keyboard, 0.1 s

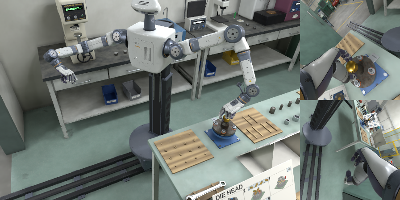R -569 913 1362, -5 97 -25, 98 0 -18, 22, tips 16 21 107, 17 72 108, 7 44 74, -10 40 66, -22 39 60. L 452 946 1044, 0 100 0, 98 0 21, 49, tips 15 -15 124, 24 -79 125, 6 -79 125, -10 -40 64, -21 -39 59. Base. Camera 1906, 0 61 79, 100 1 0

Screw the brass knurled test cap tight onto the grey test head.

L> s1 q10 x1 ring 0 0 1
